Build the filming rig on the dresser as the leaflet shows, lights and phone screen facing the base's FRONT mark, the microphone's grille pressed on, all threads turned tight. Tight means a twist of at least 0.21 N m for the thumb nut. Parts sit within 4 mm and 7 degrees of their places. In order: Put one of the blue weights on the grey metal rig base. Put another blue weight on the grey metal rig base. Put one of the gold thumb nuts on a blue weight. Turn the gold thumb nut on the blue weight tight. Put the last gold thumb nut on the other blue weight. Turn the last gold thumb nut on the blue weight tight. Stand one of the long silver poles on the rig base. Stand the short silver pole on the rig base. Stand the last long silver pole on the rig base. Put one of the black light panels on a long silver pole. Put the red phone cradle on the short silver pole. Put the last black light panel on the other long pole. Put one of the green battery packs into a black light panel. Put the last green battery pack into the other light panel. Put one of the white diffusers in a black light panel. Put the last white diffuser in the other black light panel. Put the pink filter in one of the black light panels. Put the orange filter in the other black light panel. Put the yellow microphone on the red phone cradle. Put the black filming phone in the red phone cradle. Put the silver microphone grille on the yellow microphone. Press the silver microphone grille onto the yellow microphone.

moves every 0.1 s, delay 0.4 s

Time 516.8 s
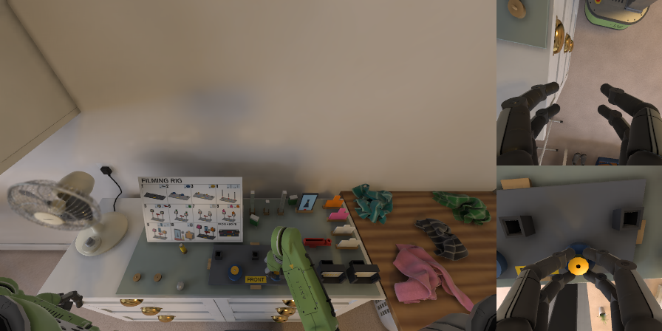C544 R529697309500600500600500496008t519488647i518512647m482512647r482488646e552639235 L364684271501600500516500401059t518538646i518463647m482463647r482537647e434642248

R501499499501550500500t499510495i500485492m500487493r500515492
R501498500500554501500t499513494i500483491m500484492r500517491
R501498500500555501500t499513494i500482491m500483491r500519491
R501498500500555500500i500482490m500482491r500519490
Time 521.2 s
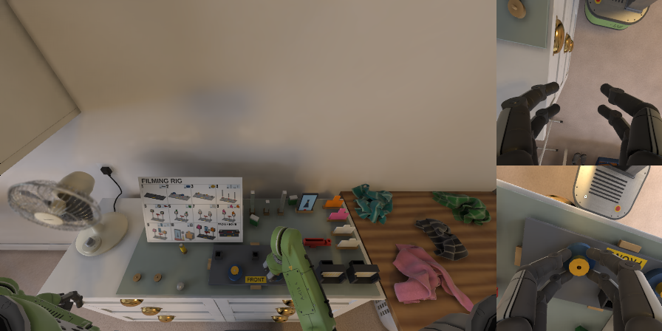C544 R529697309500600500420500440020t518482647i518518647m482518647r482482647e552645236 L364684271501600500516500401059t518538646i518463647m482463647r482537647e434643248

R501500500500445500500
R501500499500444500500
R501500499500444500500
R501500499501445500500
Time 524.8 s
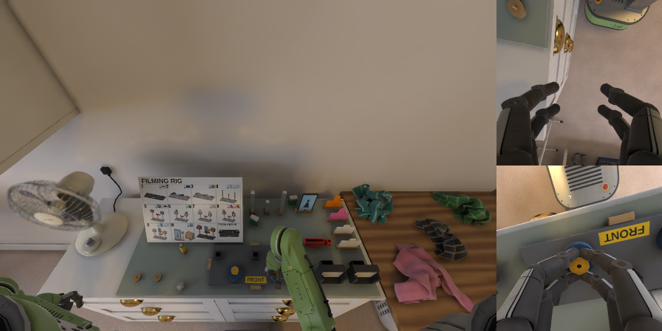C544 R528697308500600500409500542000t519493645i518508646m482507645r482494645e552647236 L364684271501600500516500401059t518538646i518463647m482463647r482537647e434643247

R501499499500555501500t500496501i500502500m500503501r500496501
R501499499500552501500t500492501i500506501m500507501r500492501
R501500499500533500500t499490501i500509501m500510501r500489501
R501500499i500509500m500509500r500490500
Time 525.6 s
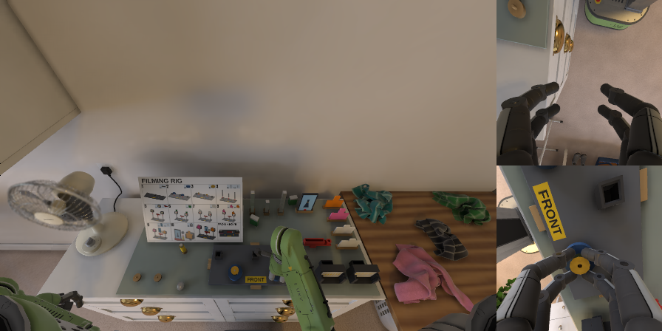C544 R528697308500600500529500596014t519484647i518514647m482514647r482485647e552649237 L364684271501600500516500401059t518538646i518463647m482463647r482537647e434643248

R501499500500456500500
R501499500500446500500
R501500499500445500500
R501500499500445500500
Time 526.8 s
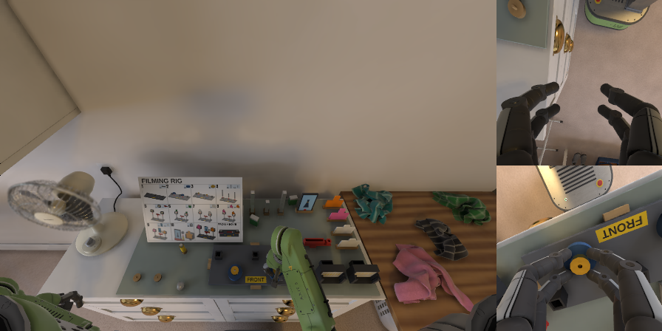C544 R529697309500600500401500517020t518482647i518518647m482518646r482482646e552647236 L364684271501600500516500401059t518538646i518463647m482463647r482537647e434643248

R501500499500445500500
R501500500501444500500
R501500499500445500500
R501499500500445500500
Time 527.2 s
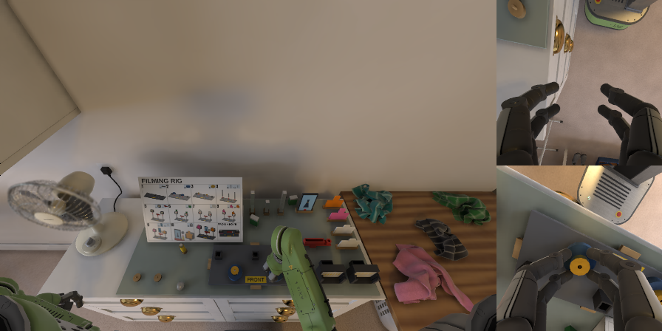C544 R529697309500600499429500430020t518482647i518518647m482518646r482482646e552645236 L364684271501600500516500401059t518538646i518463647m482463647r482537647e434643248

R501500499500444501500
R500500499500445501500
R501500499501445500500
R501499500501445500500
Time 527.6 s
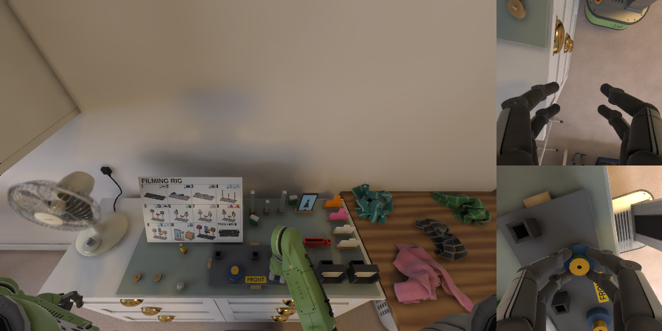C544 R529697309500600499494499400020t518482647i518518647m482518646r482482646e552643236 L364684271501600500516500401059t518538646i518463647m482463647r482537647e434643248

R501499499500444500500t500504499i500497500m500497500r500502500
R501500499500445500500t500506499i500495500m500495500r500505500
R500500499500449500500i500495500
R500499500500468501500t500504500i500495500m500495500r500505500
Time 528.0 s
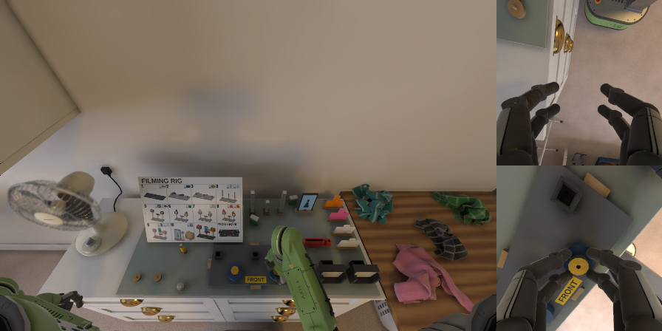C544 R529697309500600500571500429020t518482647i518518647m482518646r482482646e552641236 L364684271501600500516500401059t518538646i518463647m482463647r482537647e434643248

R501499499500489501500t500503500i500495500m500495500r500505500
Rt500502499i500495498m500495498r500505498
R501500499t500509496i500487494m500487494r500513494
R501500499500504500500t500513494i500482491m500482491r500518491
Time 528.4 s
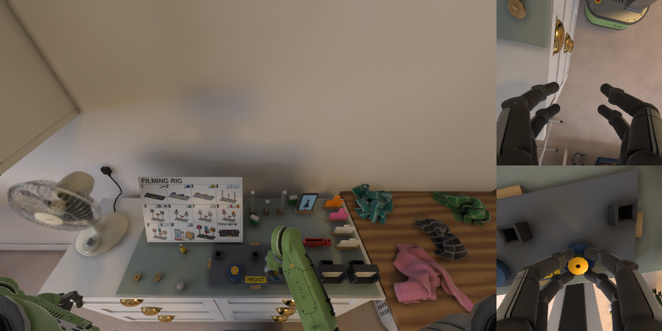C544 R528697309500600500600500498010t518488646i518514647m482514647r482486646e552639236 L364684271501600500516500401059t518538646i518463647m482463647r482537647e434643248

R501499499500523500500t500514494i500482491m500481491r500519491
R501499499500544500500m500484492
R501499499500554500500t499511495i500484492r500517491
R501498499500556500500m500485492
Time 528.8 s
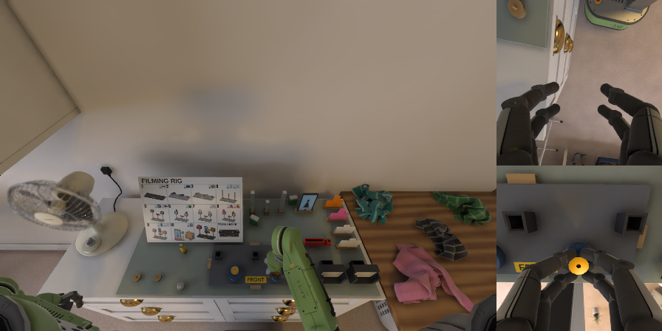C544 R529697309500600499600500502000t519491645i518507645m482508645r482492645e552640236 L364684271501600500516500401059t518538646i518463647m482463647r482537647e434643248

R501498500500556500500m500485493r500517492
R501498500500556499500t499509496i500486493m500487494r500516493
R501498500500556499500t499507497i500488494m500489495r500513494
R501499500500556500500t499506498i500491496m500491496r500511495
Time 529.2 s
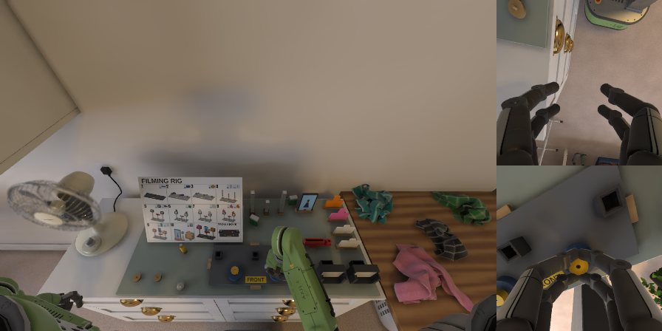C544 R529697308499600499581500441000t519495644i518504644m482504643r482494644e552642236 L364684271501600500516500401059t518538646i518463647m482463647r482537647e434643248

R502499500500556500500t499504499i500493498m500494498r500508497
R502499500500556500500t499502499i500496498m500496499r500505498
R502499500500556500500t499501500i500497499m500497500r500504499
R502500500500556500500t499500500i500499499m500499500r500502499
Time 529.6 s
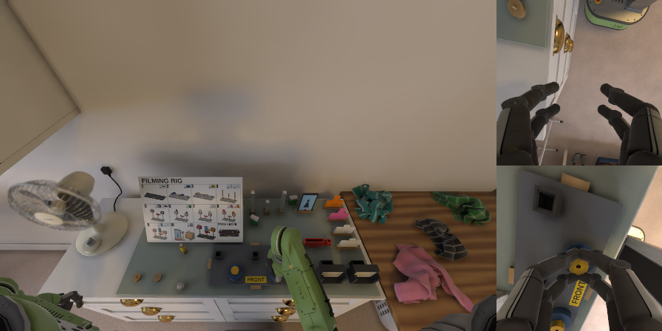C544 R529697308500600500509500400000t519494645i518504644m482505644r482494645e552644236 L364684271501600500516500401059t518538646i518463647m482463647r482537647e434643248

R502500499500556500500t499500500i500499500m500499500r500501500
R502500499499556500500t499499500i500500499m500499500
R502500499499556500500i500501500m500500499r500499500
R502500499500556500500m500501500
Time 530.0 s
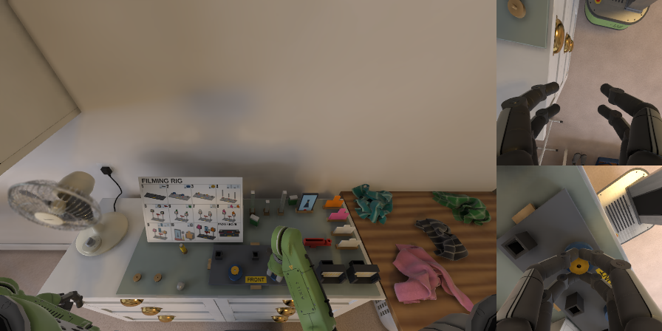C544 R529697309500600500431500427000t519494646i518506645m482506646r482494645e552646236 L364684271501600500516500401059t518538646i518463647m482463647r482537647e434643248

R502500499500556500500t500499500
R502500499499556500500
R501500499499556500500
R501500499500556500500
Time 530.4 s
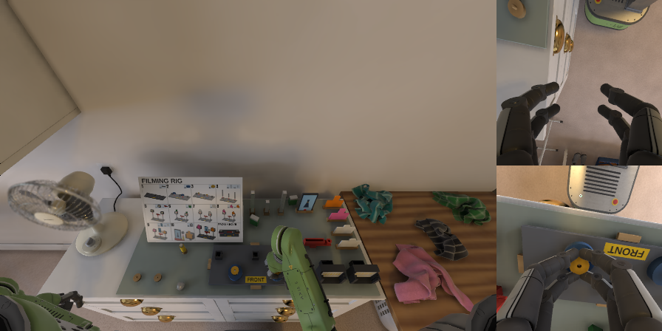C544 R529697309500600500400500504000t519493646i518507646m482507646r482493646e552647236 L364684271501600500516500401059t518538646i518463647m482463647r482537647e434643248

R501500499500556500500i500499500m500499500
R502500499500556500500r500501500
R502500499500556500500t499496500i500503500m500503500r500496500
R502500499500552500500t499488501i500512501m500512501r500488501
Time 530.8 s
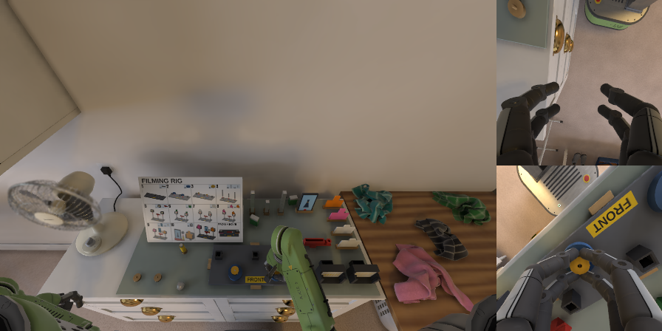C544 R529697309500600500437500577000t519492646i518508646m482508646r482493646e552649237 L364684271501600500516500401059t518538646i518463647m482463647r482537647e434643248

R502500499500533500500t500483501i500518501m500517501r500482501
Ri500517501m500516501r500484501
Rt500493500m500509500r500491500
R500499500500500500500i500504500
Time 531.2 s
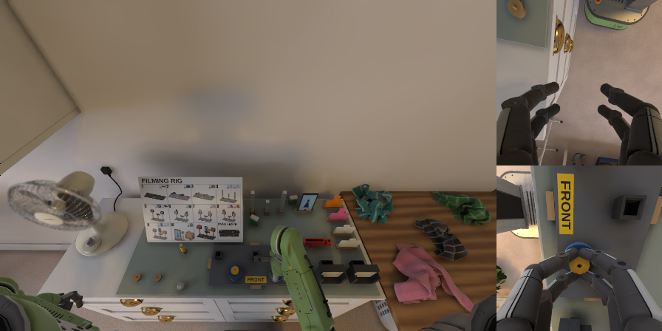C544 R529697309500600500524500597007t518488646i518510646m482511646r482489646e552650237 L364684271501600500516500401059t518538646i518463647m482463647r482537647e434643248

hold
hold
R501500499
hold
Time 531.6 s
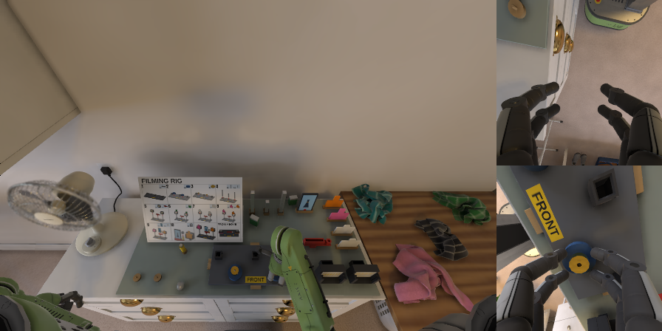C544 R529697309500600500534500594035t519475647i518526647m482525647r482475647e552650237 L364684271500600500516500401059t518538646i518463647m482463647r482537647e434643248

hold
R501501499
hold
hold
hold
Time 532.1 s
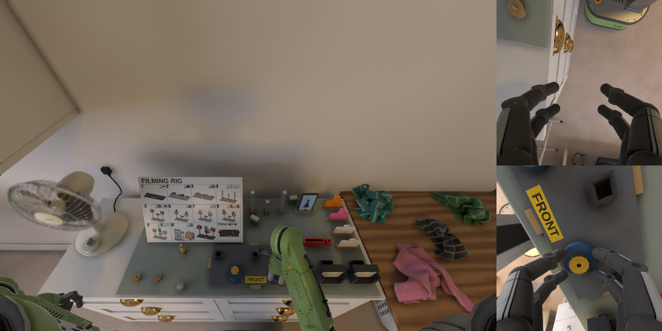C544 R529697309500600500534500594036t518474647i518526647m482526646r482474646e552650237 L364684271501600500516500401059t518538646i518463647m482463647r482537647e434643248

R501499499500477500500
R501499499500453500500
R500500499500445501500
R500500500500445501500
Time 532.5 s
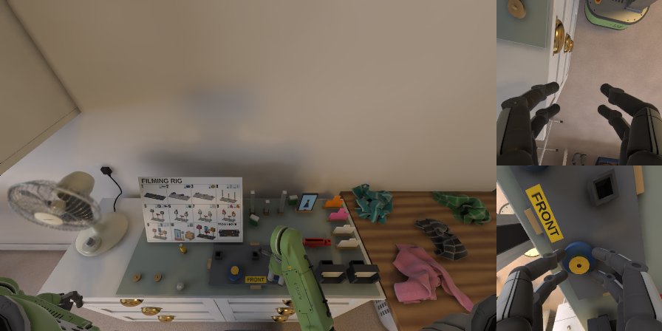C544 R529697309500600500534500594036t518474647i518526647m482526646r482474646e552650237 L364684271501600500516500401059t518538646i518463647m482463647r482537647e434643248

R501500500500445500500
R501499501501444500500
R501499501501444500500
R501500501500444500500
